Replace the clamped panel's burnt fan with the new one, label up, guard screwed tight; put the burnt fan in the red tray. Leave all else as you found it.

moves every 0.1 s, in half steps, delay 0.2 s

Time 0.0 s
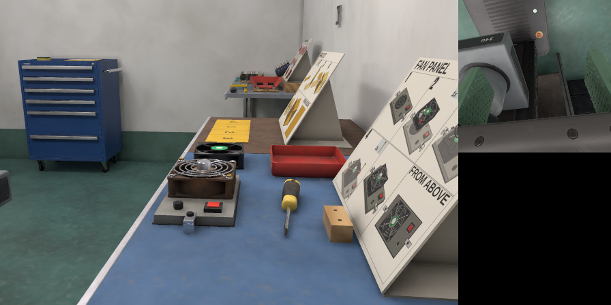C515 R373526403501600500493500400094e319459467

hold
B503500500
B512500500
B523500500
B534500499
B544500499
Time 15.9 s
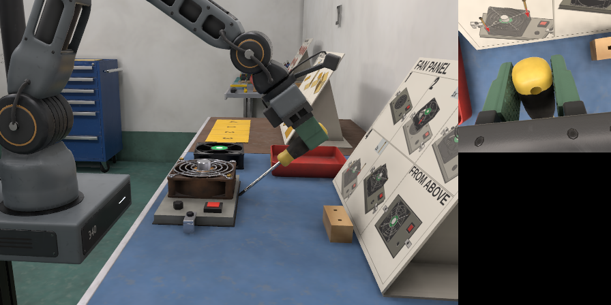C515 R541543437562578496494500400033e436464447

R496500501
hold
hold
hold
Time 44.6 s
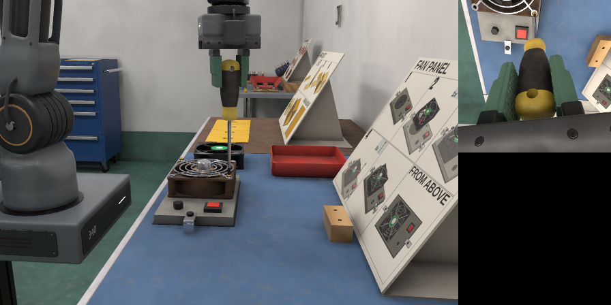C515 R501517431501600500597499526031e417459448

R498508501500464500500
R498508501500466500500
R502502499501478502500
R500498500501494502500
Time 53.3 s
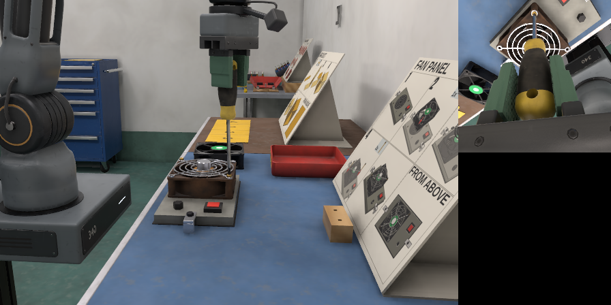C515 R501517430500600500445500417031e419459447

R500508500500446500500
R500508500500446500500
R500508500500446500500
R500508500500446500500
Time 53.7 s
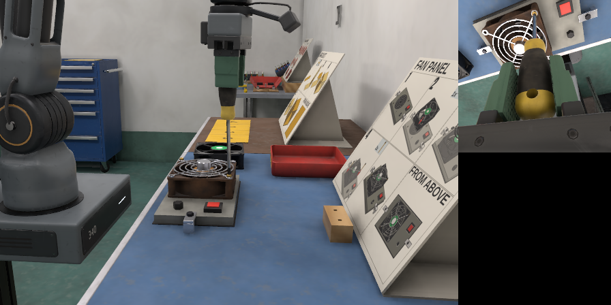C515 R501517430499600500482500402031e419459447

R500508500500444500500
R499508498500444500500
R499508498500446500500
R500508500500446500500
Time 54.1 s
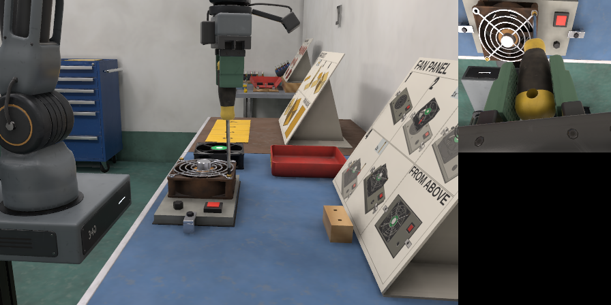C515 R501517430500600500522500402031e419459447

R504508500499446503500
R504508500499446503500
R500508500500446500500
R498508501499444498500
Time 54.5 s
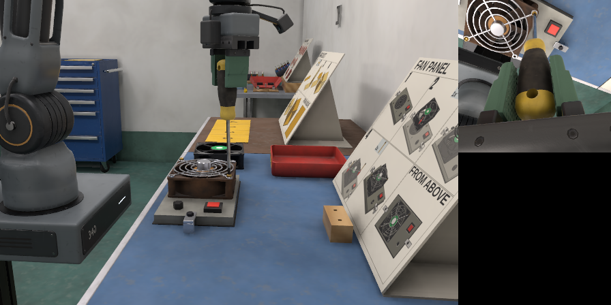C515 R501517431499600499558500419031e419459447

R500508500500444500500
R504508499501446502500
R500508500500446500500
R500508500500446500500
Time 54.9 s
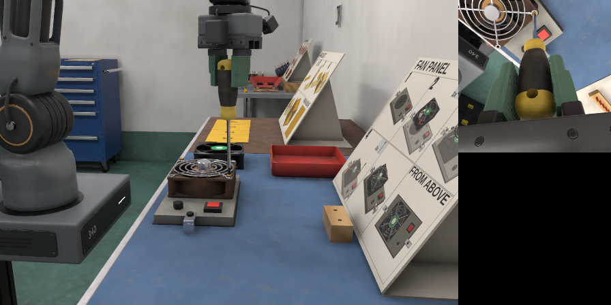C515 R501517431500600499586500448031e418459447

R500508500500446500500
R504508499501446502500
R499508496502446499500
R499508496502446499500
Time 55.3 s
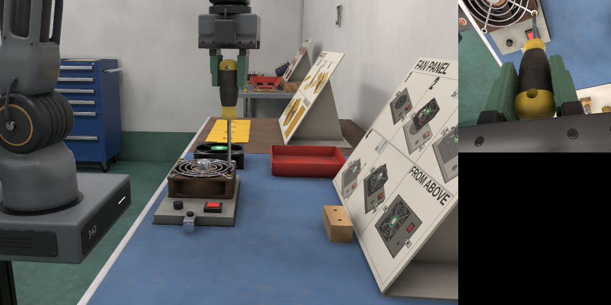C515 R501517431500600499599500486031e418459448

R500508500500446500500
R501508502498446501500
R500508500500444500500
R500504500500452500500
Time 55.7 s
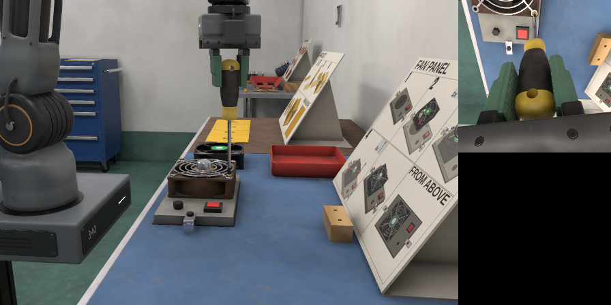C515 R501517431500600499597500525031e418459448

R500498500
R500496500500498500500
R500496500500508500500
R500498500500508500500
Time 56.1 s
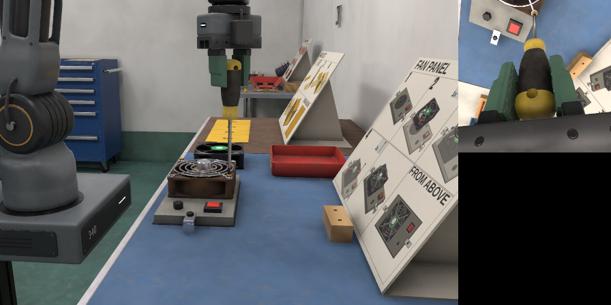C515 R501517431501600499585500553031e418459448

R500498500
R500496500500502500500
R500494500
R500494500
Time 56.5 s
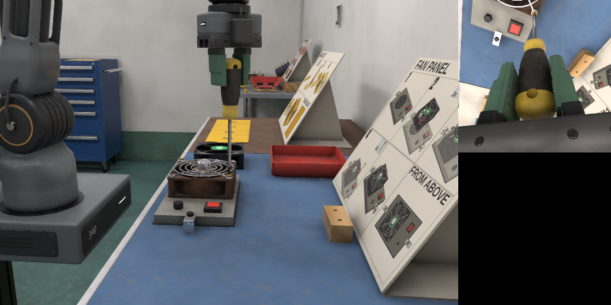C515 R501517431501600499587500549031e418459448

hold
hold
hold
hold
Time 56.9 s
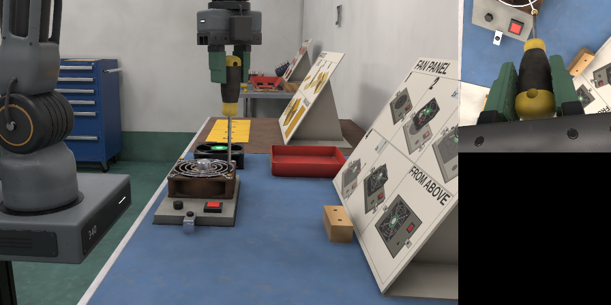C515 R501516431501600499587500549031e417459448

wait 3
R500500500500510500500
R500500500500542500500
R500500500500572500500
R500498500500584500500
R500498500500586500500
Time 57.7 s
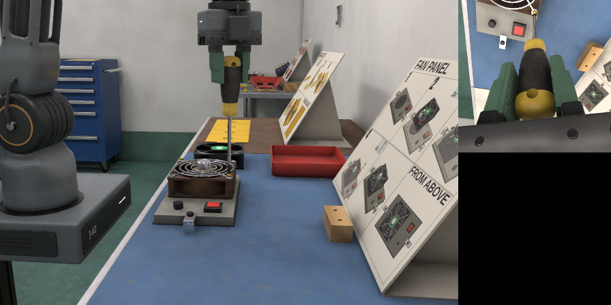C515 R501516431500600499595500530031e418459448

R500500500500586500500
R500500500500586500500
R499500498500586500500
R499500498500586500500
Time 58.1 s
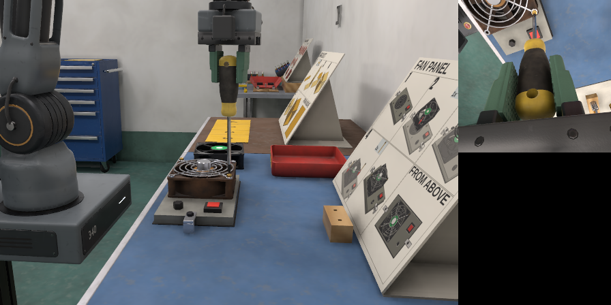C515 R501516431500600499594500467031e418459448

R500500500500586500500
R501498502500586500500
R499498498502586499500
R499500498502586499500
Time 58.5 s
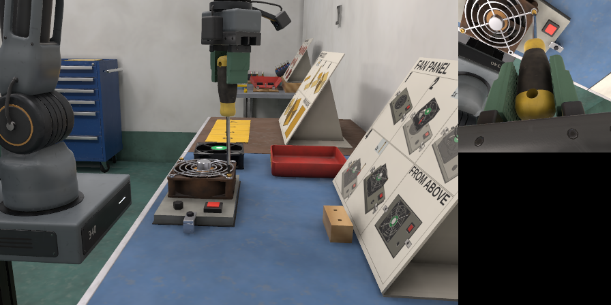C515 R501516431499600499556500417031e419459447

R500500500500586500500
R500500500500586500500
R500500500500586500500
R500500500500586500500
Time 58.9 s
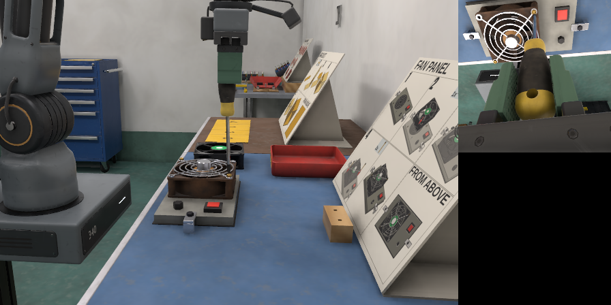C515 R501516430499600500495500400031e419459447

R501500502500586500500
R501500502500586500500
R500500500500586500500
R500500500500574500500
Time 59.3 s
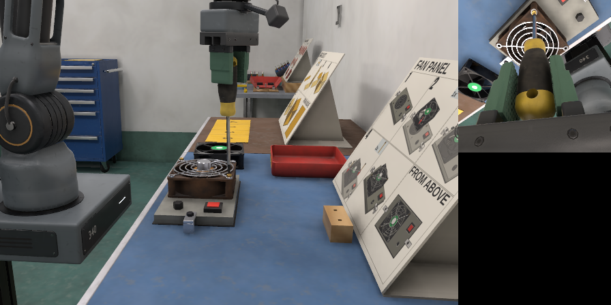C515 R501516430499600501436500423031e419459447

R500500500500542500500
R500500500500514500500
hold
hold
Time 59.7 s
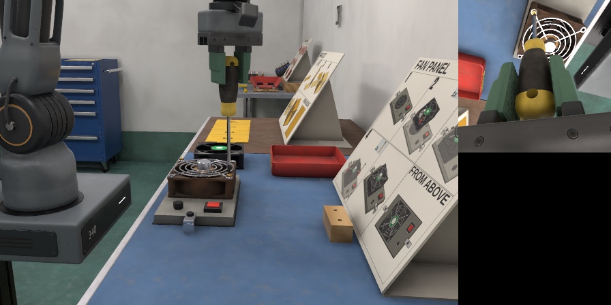C515 R501516430500600501410500457031e418459447

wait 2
R500502500
R500504500
R500504500
R500504500
R500504500
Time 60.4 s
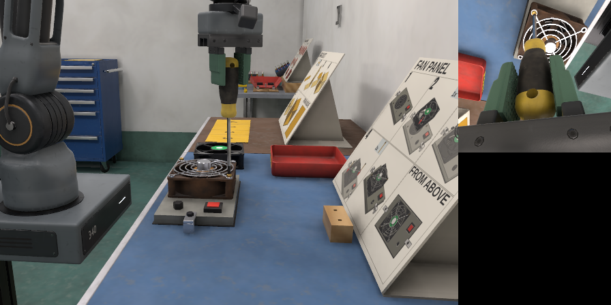C515 R501517430500600501410500457031e419459447

R500504500
R500506500
hold
R500504500
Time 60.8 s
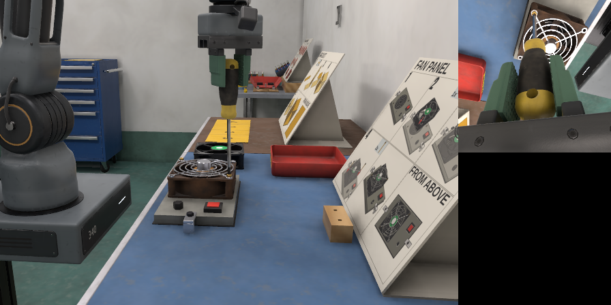C515 R501517430500600501410500457031e419459447

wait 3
R500506500
hold
R500508500
R498508501500494500500
R498508501500474500500
R502508499501456502500
R502508499501446502500
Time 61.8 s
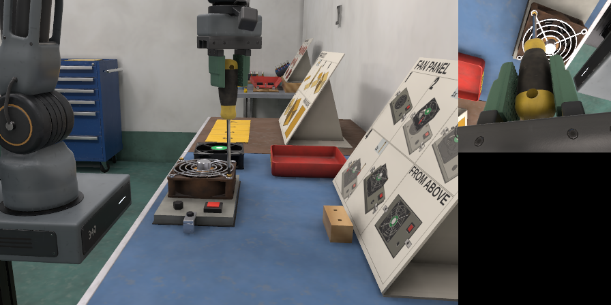C515 R500517430501600501412501453031e418459447

R502508499501444502500
R498508501500446500500
R498506501500446500500
R498508501500446500500
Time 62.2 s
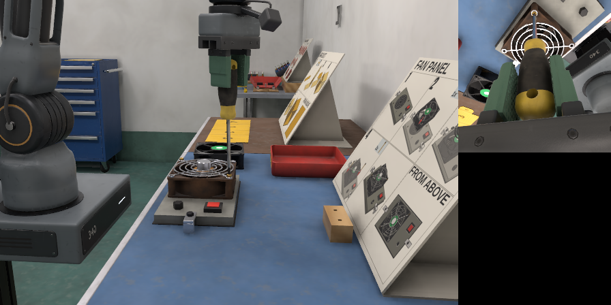C515 R501517430500600501436500423031e419459447

R502508499501446502500
R503508501499444503500
R502508499501446502500
R498508501500446500500
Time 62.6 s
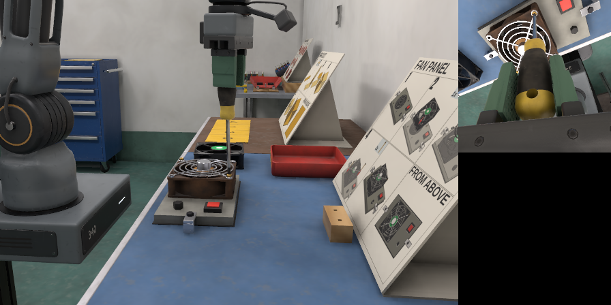C515 R501517430500600500470500404031e419459447

R498508501500446500500
R500508500500444500500
R502508499501444502500
R502508499501446502500
